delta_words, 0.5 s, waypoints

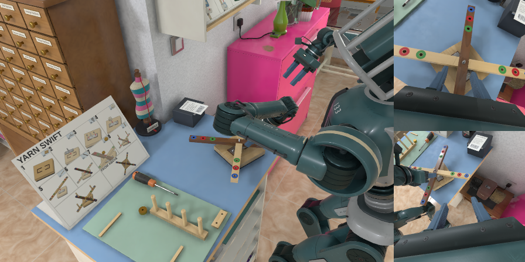R 346 671 1119, -62 77 -16, -24 0 97, 55. L 159 816 918, -59 80 12, 22 2 98, 52. Base. Camera 909, -4 64 77, 100 6 0

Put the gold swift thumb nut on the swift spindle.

R right 0 L left 91 up 23 near 55 tipnear 4 cw 7 tipright 11 B500500500
